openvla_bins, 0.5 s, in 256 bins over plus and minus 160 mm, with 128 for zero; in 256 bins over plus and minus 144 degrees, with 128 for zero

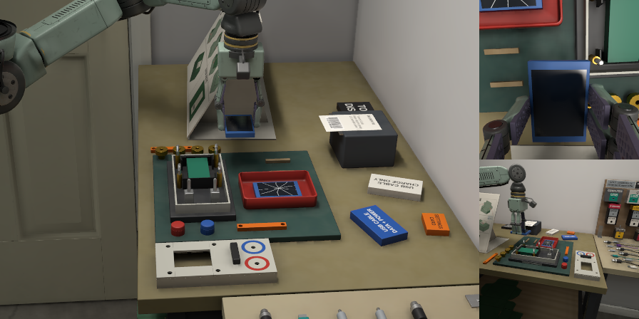R -1 -81 1554, -2 89 46, -100 1 -6, 55. Camera 767, 2 -88 -47

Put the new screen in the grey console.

75 158 78 128 127 127 105
